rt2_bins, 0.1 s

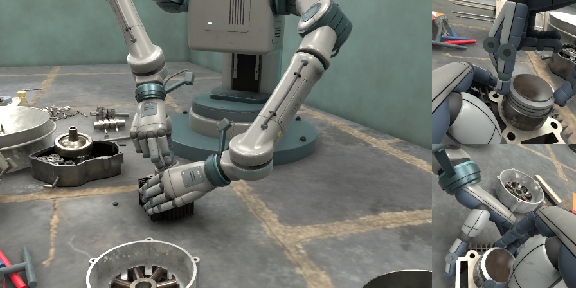R 552 53 114, -12 19 -97, 93 37 -5, 43, tips 15 15 122, 23 73 124, 6 73 123, -8 30 75, -18 32 67. L 563 59 55, -47 -60 -65, -79 62 0, 93, tips 18 13 121, 22 -103 119, 5 -98 124, -12 -100 120, -28 -103 97. Camera 1218 459 420, -87 -38 -32, -41 91 2

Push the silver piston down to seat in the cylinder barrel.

0 129 129 127 129 127 127 180 128 132 125 127 123 125 128 122 126 128 128 127 128 128 127 128 128 128 128 128 128 25 128 128 128 128 128 128 128 128 128 128 128 128 128 128 128
